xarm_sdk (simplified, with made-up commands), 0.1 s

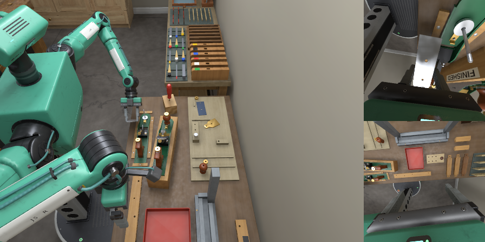R 376 -438 523, 0 0 -100, 0 -100 0, 110. L 314 223 93, -7 -70 -71, 99 -11 1, 49. Base. Camera 497 -705 1116, 7 65 -76, 99 -12 -1
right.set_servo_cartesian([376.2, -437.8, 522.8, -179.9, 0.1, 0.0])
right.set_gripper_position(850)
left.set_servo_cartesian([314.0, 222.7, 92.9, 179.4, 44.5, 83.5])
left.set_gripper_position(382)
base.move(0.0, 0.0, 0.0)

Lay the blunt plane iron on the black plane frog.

right.set_servo_cartesian([375.9, -437.7, 522.9, -179.9, 0.1, 0.0])
left.set_servo_cartesian([336.5, 211.3, 95.3, 179.4, 44.5, 83.5])
left.set_gripper_position(321)
